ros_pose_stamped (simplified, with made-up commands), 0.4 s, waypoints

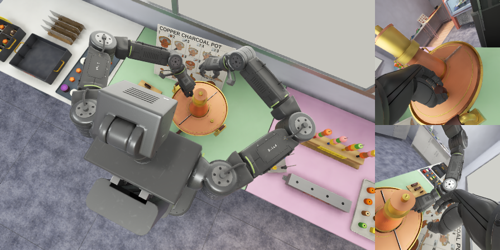R 468 -25 377, 3 3 -100, -9 100 3, 30, tips 13 18 105, 20 61 105, 6 60 105, -9 34 55, -18 33 50. L 427 63 189, 0 -1 -100, 40 92 -1, 17, tips 16 -24 104, 20 -52 105, 5 -54 105, -8 -33 49, -18 -33 44. Base. Camera 24 -140 1228, 24 12 -96, 43 -90 0
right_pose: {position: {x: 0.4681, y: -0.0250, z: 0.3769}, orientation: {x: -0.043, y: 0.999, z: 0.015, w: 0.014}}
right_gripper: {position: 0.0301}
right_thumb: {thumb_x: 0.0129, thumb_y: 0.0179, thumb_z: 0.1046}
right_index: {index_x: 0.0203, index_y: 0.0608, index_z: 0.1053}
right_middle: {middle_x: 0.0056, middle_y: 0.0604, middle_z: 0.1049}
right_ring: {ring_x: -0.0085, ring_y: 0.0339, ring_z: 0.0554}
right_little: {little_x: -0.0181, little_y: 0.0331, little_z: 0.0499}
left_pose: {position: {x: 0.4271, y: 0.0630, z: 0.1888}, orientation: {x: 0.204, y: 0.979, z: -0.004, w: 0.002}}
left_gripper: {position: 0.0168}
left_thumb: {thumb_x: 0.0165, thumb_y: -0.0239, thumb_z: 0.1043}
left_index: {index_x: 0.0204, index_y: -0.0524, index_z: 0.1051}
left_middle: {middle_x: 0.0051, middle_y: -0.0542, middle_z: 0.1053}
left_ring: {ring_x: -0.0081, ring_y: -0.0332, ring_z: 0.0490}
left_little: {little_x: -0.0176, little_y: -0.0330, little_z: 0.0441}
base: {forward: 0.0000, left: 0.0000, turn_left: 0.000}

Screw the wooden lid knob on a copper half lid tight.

right_pose: {position: {x: 0.4682, y: -0.0249, z: 0.3767}, orientation: {x: -0.043, y: 0.999, z: 0.015, w: 0.014}}
right_gripper: {position: 0.0303}
right_thumb: {thumb_x: 0.0131, thumb_y: 0.0171, thumb_z: 0.1046}
right_middle: {middle_x: 0.0056, middle_y: 0.0606, middle_z: 0.1058}
right_ring: {ring_x: -0.0085, ring_y: 0.0340, ring_z: 0.0559}
right_little: {little_x: -0.0180, little_y: 0.0331, little_z: 0.0500}
left_pose: {position: {x: 0.4277, y: 0.0627, z: 0.1883}, orientation: {x: 0.331, y: 0.944, z: -0.004, w: 0.002}}
left_gripper: {position: 0.0001}
left_thumb: {thumb_x: 0.0103, thumb_y: -0.0439, thumb_z: 0.0968}
left_index: {index_x: 0.0184, index_y: -0.0436, index_z: 0.1022}
left_middle: {middle_x: 0.0043, middle_y: -0.0439, middle_z: 0.1012}
left_ring: {ring_x: -0.0081, ring_y: -0.0338, ring_z: 0.0484}
left_little: {little_x: -0.0174, little_y: -0.0334, little_z: 0.0434}
base: {forward: 0.0000, left: 0.0002, turn_left: 0.000}
